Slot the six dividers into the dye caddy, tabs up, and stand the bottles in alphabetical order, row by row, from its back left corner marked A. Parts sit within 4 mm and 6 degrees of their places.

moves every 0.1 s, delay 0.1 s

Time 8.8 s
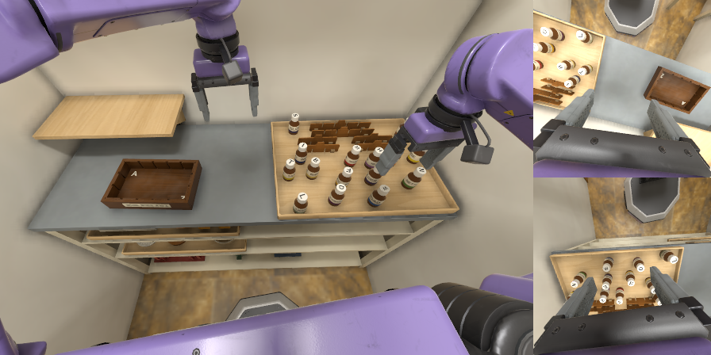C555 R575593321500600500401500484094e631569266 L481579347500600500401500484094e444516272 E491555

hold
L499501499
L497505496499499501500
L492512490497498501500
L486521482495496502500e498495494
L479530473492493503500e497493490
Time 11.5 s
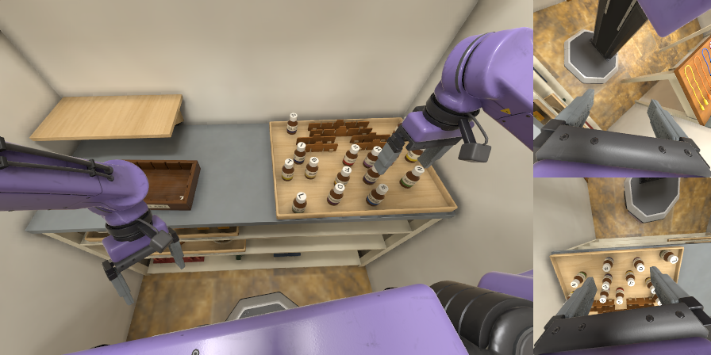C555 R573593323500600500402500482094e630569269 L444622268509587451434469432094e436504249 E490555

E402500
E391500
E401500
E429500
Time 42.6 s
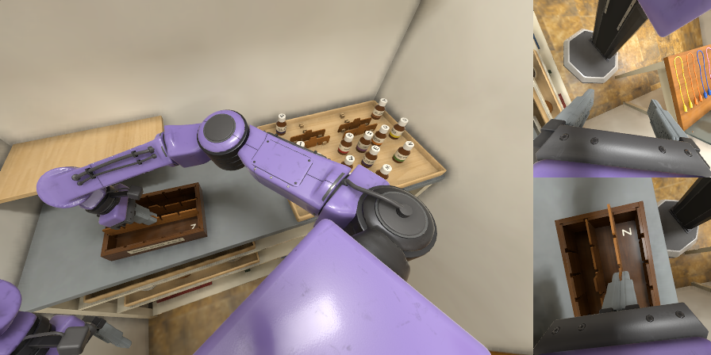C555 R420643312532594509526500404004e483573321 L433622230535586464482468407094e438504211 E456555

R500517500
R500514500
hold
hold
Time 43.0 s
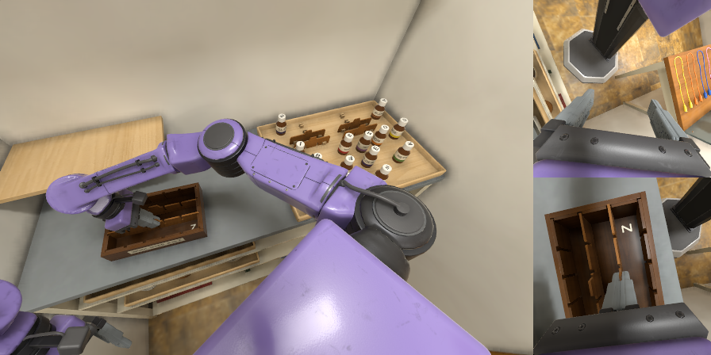C555 R420649311533594509526500403004e482577320 L433622230535586464482468407094e438504211 E456555

hold
R500501500500500500512
hold
hold
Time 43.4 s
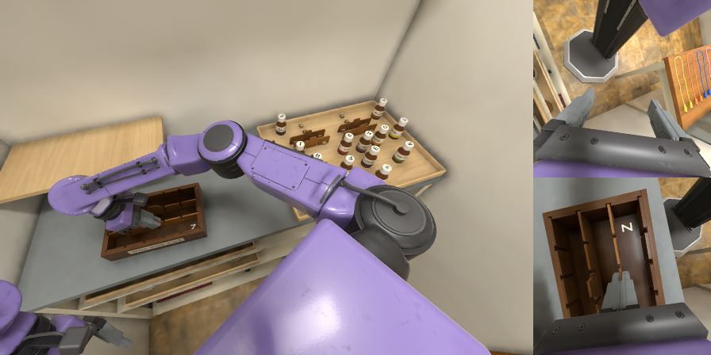C555 R420649312533594509526500404016e482578320 L433622230535586464482468407094e438504211 E456555

hold
R500497499
R500485500
R503471502
R515463511
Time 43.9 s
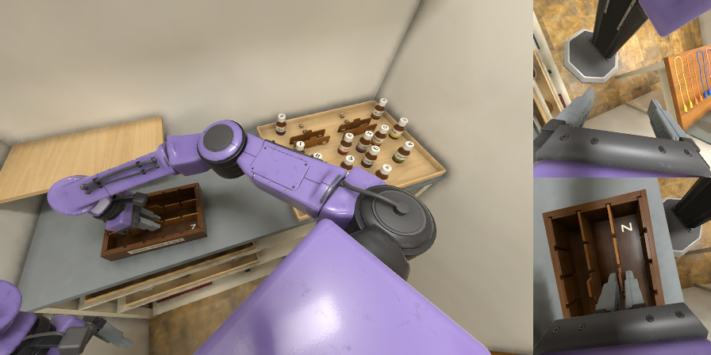C555 R420648311533594509526500404016e482577320 L433622230535586464482468407094e438504211 E456555

R530462520499500501500e531472536
R544469530499500502500e547477547
R553478536498500503507e556483549
R557486539498499503500e562487545
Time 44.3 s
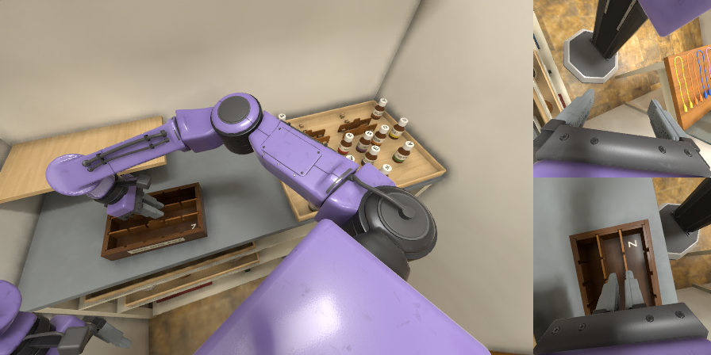C555 R428636317531595509526500404016e491568330 L433622230535586464482468407094e438504211 E456555

R558491539498499503500e564493539
R558494538498499503500e567498533
R558495538499499504500e569501527
R558497539499499504500e571504521
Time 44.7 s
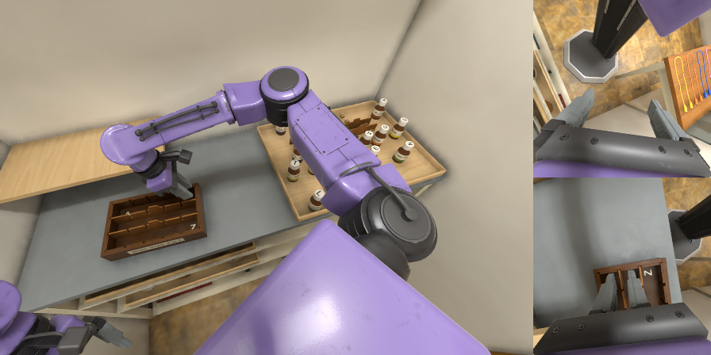C555 R447632330526596507528500404023e513565345 L433622230535586464482468407094e438504211 E456555

R558498539499499504500e573506515
R558499539498500504500e571506508
R558500539498500504500e571507502
R558500540498499504500e571508496
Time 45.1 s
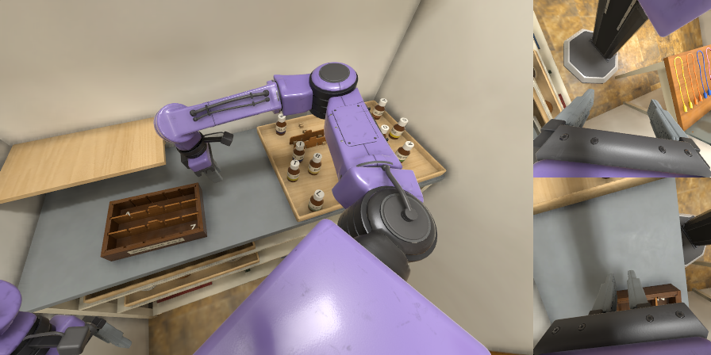C555 R466631344520598506529500404023e538567351 L433622230535586464482468407094e438504210 E456555

R559500540499499504500e566511491
R559500540499499504500
R559500539499499504500
R558501539499499504500
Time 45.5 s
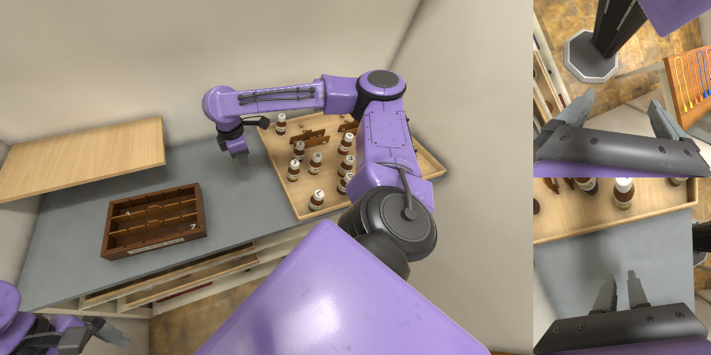C555 R486631357515599505529500404023e561570348 L433622230535586464482468407094e438504210 E456555

R558501539498499504500
R557500539499499504500
R558500539499499504500
R557500539499499504500
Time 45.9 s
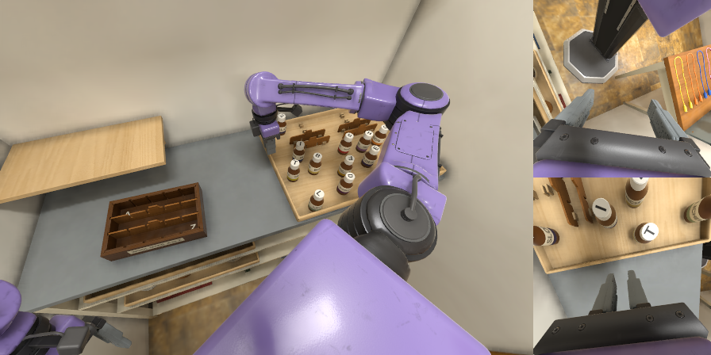C555 R506631371509600503531500405023e580572341 L433622230535586464482468407094e438504211 E456555

R558500539499499504500
R557500539499499504500
R557502538499500504500
R554508537499500503500
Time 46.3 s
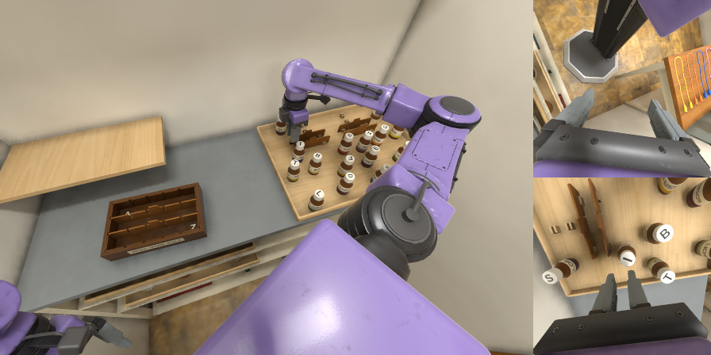C555 R526631384504600501532500405023e590574333 L433622230535586464482468407094e438504210 E456555

R550516533499500503500
R536523525
R522527515
R509523506
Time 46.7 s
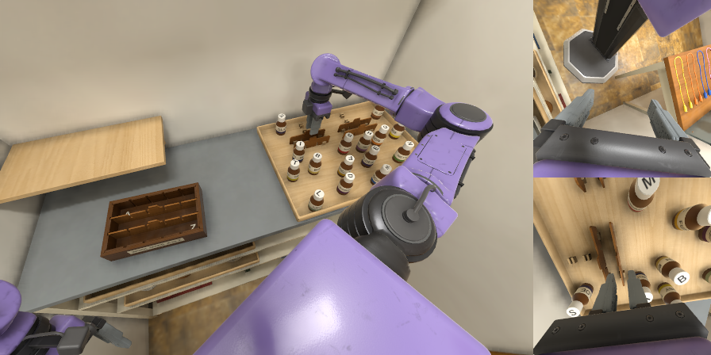C555 R543635396500600499532499405023e593575330 L433622230535586464482468407094e438504210 E456555

R503516502
hold
hold
hold
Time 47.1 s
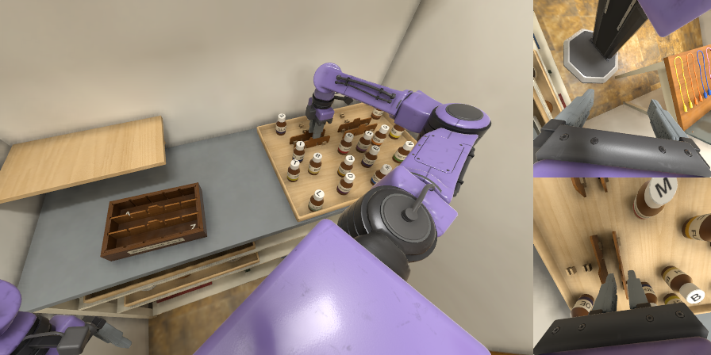C555 R545642398500600499532500405023e593575330 L433622230535586464482468407094e438504210 E456555

hold
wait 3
R499508500
R499515500501499500500
R499521500
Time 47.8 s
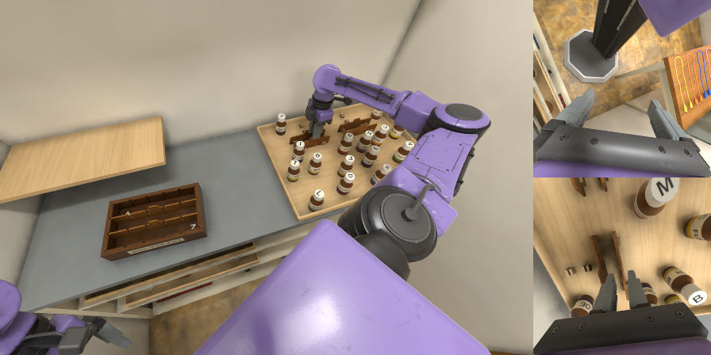C555 R545642398500600500532500405023e593575330 L433622230535586464482468407094e438504211 E456555

R500521500
R501517500
R500512500500500500500
hold
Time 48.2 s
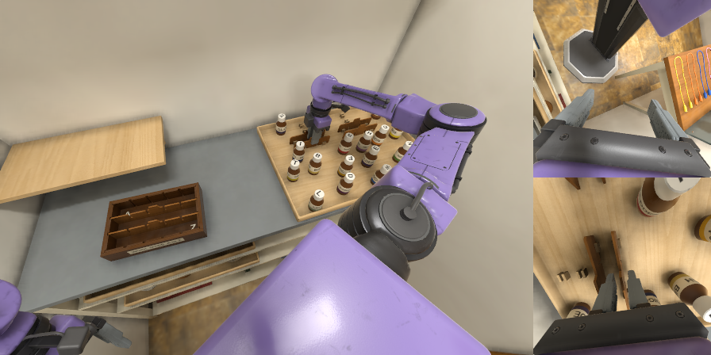C555 R545649398500600500533500406023e592575331 L433622230535586464482468407094e438504210 E456555

hold
hold
R500500500500500500478
hold
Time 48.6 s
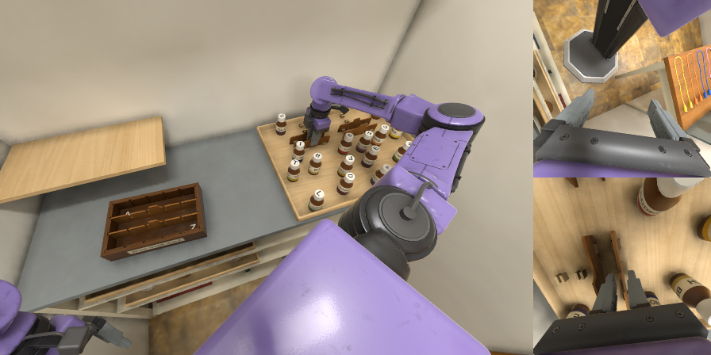C555 R545651398500600500533500406023e592575331 L433622230535586464482468407094e438504210 E456555

hold
hold
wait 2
R500485499
R499470499
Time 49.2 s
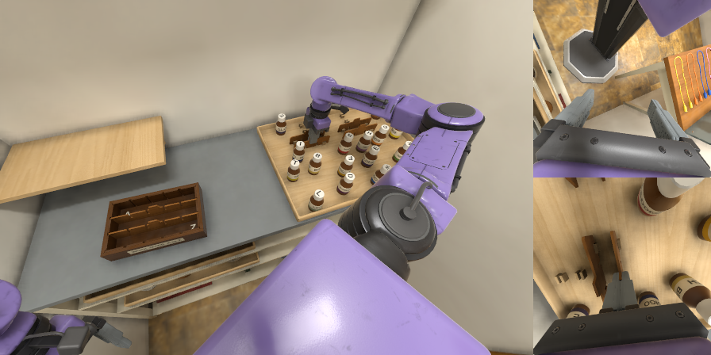C555 R545651398500600500533500406003e592575331 L433622230535586464482468407094e438504210 E456555

R496452498500501500500
R491442495500503500500
R483438490500506500500
R474440485499509499500
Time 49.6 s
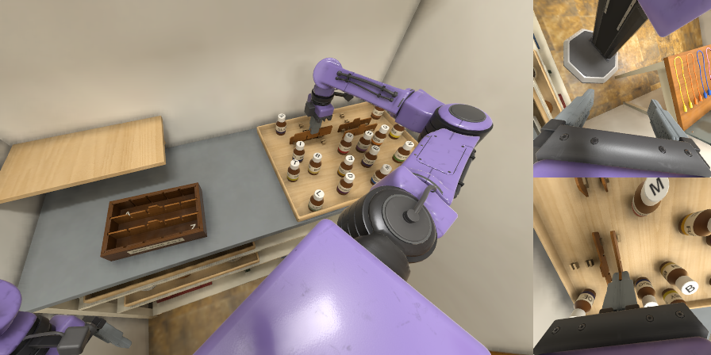C555 R543635397500600501531501405003e593575329 L433622230535586464482468407094e438504211 E456555

R464447479499512499500
R456454475499515499500
R450462471499517500500
R446469468499518500500
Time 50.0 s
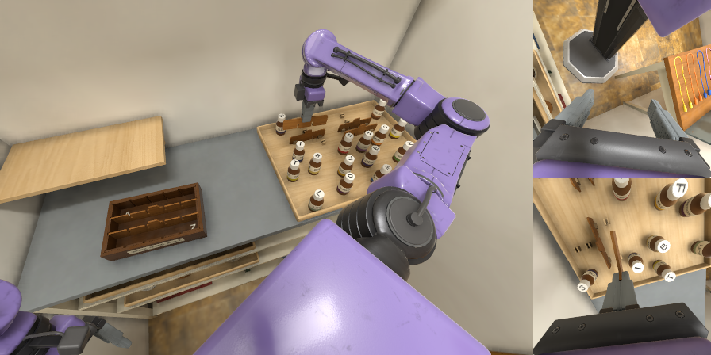C555 R531617390500600501516501401003e592573331 L433622230535586464482468407094e438504210 E456555

R443476466499519500500
R442482465500519500500
R440487465500518500500e471492521
R440491465500518500500e466493521
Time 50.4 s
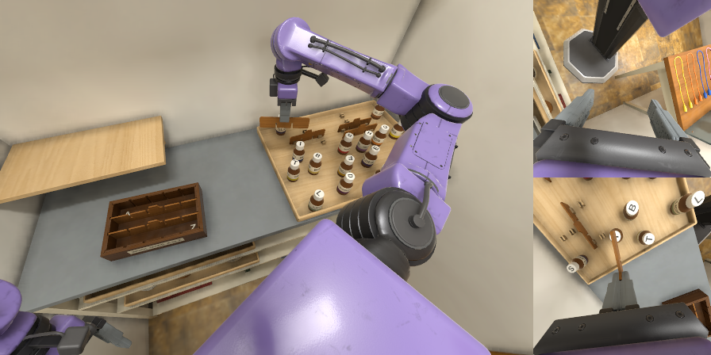C555 R512609379500600501494501400003e585570337 L433622230535586464482468407094e438504210 E456555

R440494464499518500500
R440496465499518501500
R440498464500518501500
R440499464500518501500
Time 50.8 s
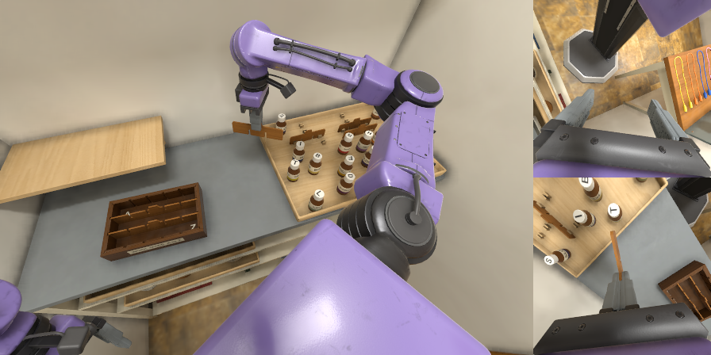C555 R491607367501600500473500404003e572567344 L433622230535586464482468407094e438504210 E456555

R440500464500519500500e451487513
R439500465500519500500e446489511
R439500465500519501500
R439500465500518501500
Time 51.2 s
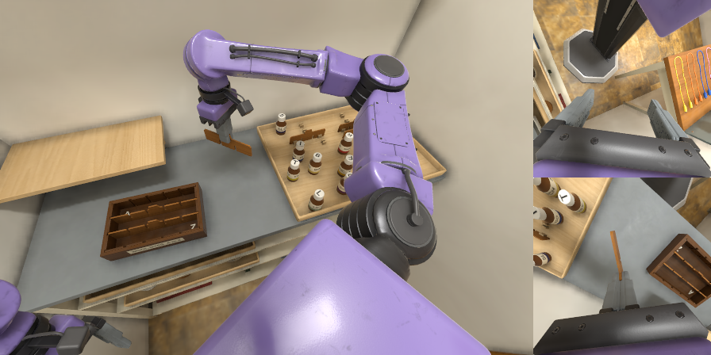C555 R470606354501600500452501412003e555562349 L433621230535586464482468407094e438504210 E456555

R440500464500518501500e444487499
R440500464500518501500e441486494
R439500464500518501500e440489490
R439500465500518501500e440489485
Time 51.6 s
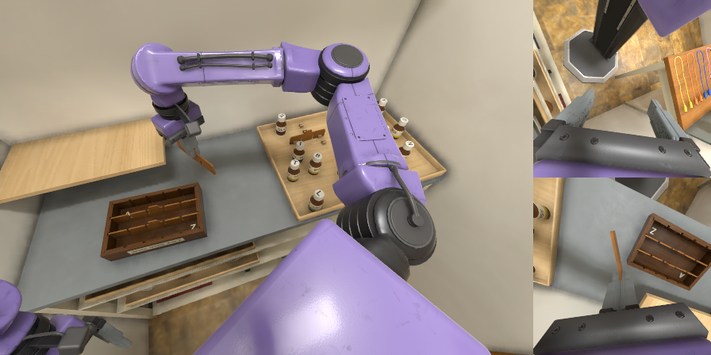C555 R452607344501600500436501423003e535557349 L433622230535586464482468407094e438504210 E456555

R439499465501519501500e441492481
R439499465501519501500
R439499465501518501500
R440500465500518501500e442496465
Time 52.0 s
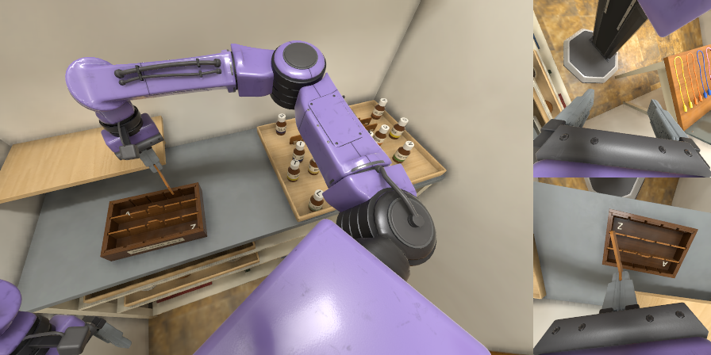C555 R432607331502600500421501439003e514554343 L433622230535586464482468407094e438504210 E456555

R440503466500518502500e443501461
R442510467501518502500e447508458
R450525472501516501500e453516460
R460541477501514501500e461525466
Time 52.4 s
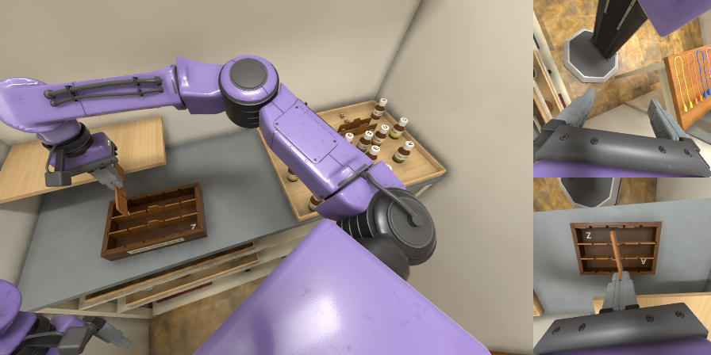C555 R409609318501600500408501460003e494553330 L433622230535586464482468407094e438504211 E456555

R472554485500511501500e474530477
R483559491500508502500e484532488
R492554497501505502500
R496543499
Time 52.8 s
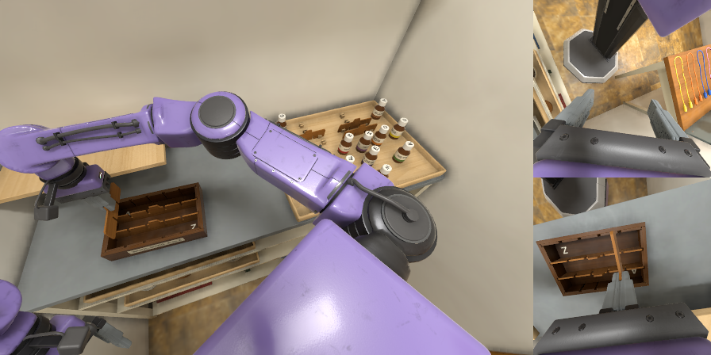C555 R400626312501600499404501472003e483563320 L433622230535586464482468407094e438504211 E456555

R499529501501501501500
R500517501
R500508501
hold
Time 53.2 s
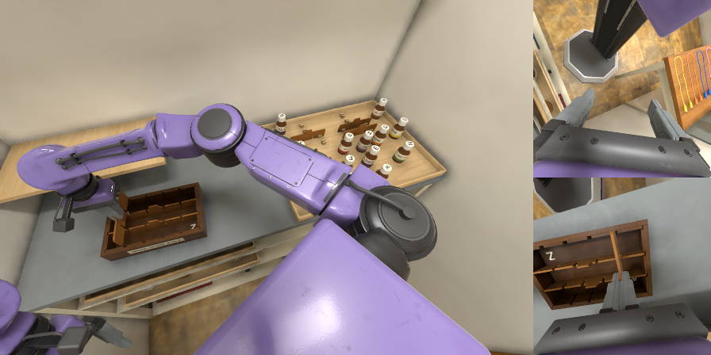C555 R399636312500600500404500473003e482568319 L433621230535586464482468407094e438504210 E456555

R500501501
hold
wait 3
R500500500504500501500
R500501499508500503500
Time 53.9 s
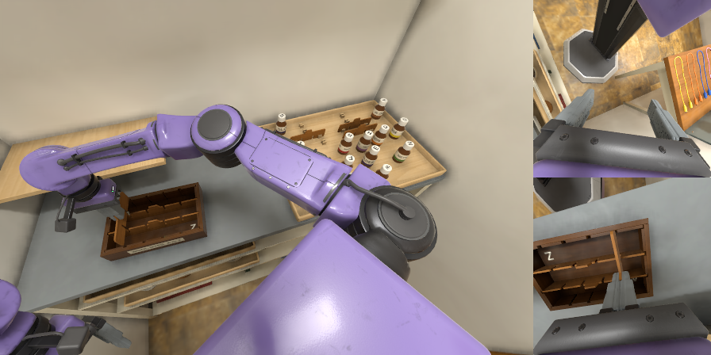C555 R399637312500600500404500473003e482569319 L433621230535586464482468407094e438504210 E456555

R500507499
R500512499
R501511499
R501506498
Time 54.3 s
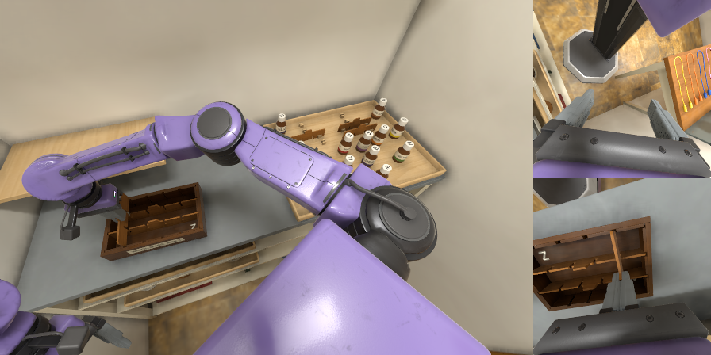C555 R399638312498600507404500473003e482567319 L433621230535586464482468407094e438504211 E456555

R501503498498500500500
R500503499496500499500
R500504501494500498500
R500506501494500498500
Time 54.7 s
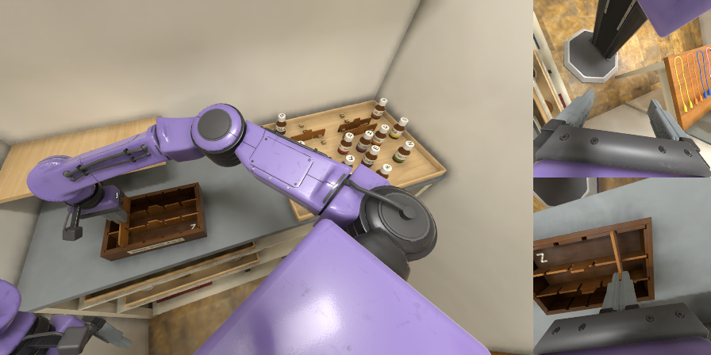C555 R399640312498600506404499473003e482568319 L433621230535586464482468407094e438504210 E456555

R500507501495500499500
R499509501
R499514500
R500518500e499513498
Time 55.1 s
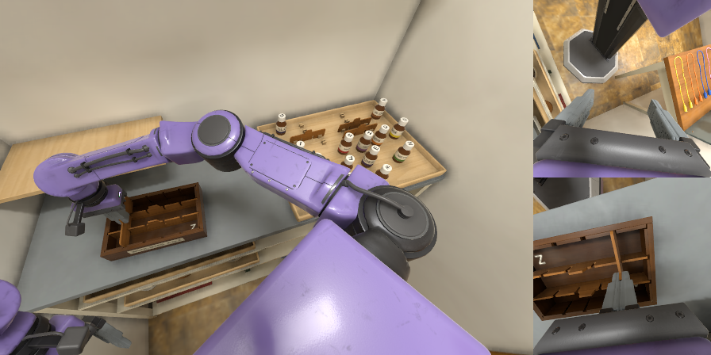C555 R399643312500600499404499473003e481571319 L433621230535586464482468407094e438504210 E456555

R500517500
R500514500
R500508500501500500500
hold
